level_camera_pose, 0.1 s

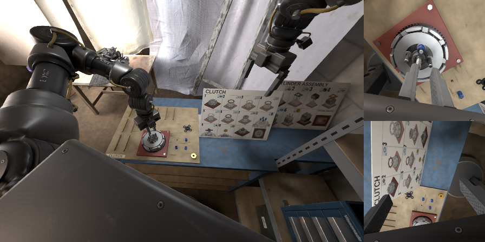R 281 271 392, 0 100 0, 36 0 -93, 110. L -159 534 356, 0 100 0, 75 0 66, 20. Base. Head 24 52. Camera 674, 0 79 62, 100 0 0
R570568348500600500536500407110 L460634339500600500575500566020 B500500500 E500500

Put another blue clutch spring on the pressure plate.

L474636334500600500575500566026
